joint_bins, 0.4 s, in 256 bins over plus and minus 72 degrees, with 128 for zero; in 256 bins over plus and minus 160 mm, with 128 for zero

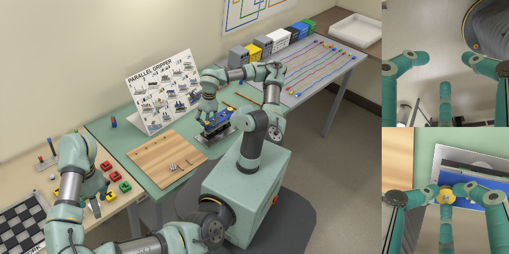R joints 120 73 -114 126 -115 107 -40, 365 -360 120, 0 0 -100, -55 -84 0, 20, tips 0 -17 146, 16 10 146, -15 10 145. L joints 140 61 -108 116 -105 131 -83, 354 321 298, 0 0 -100, 0 -100 0, 50, tips 0 33 147, 29 -16 147, -29 -17 146. Torso joints 279. Base. Camera -174 647 1130, 39 -63 -67, -84 -55 3

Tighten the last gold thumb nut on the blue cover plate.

124 129 133 128 127 130 208 10 128 128 128 128 128 128 128 128 128 128 128 128 128 128 128 128 91 128 128 128 128 128 128 128 128 128 127 128 128 128
